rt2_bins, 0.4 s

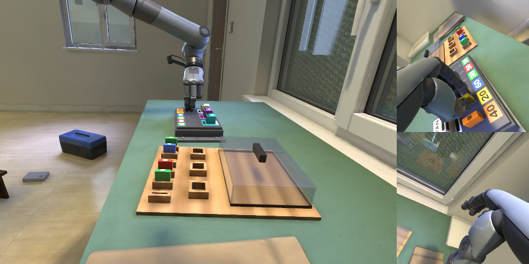R 504 20 1368, 0 0 -100, 100 0 0, 96, tips 17 -13 122, 29 106 124, 6 107 125, -18 107 121. L 347 538 852, 2 -9 -100, -23 97 -10, 2, tips 16 -39 122, 24 -57 125, 6 -57 124, -14 -43 56. Camera 476 -239 1054, -11 93 -36, 99 13 5

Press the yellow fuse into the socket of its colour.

0 128 128 128 128 128 128 0 128 128 128 128 128 128 128 128 128 128 128 128 128 128 117 128 128 128 255 128 128 128 128 128 128 128 128 128 128 128 128
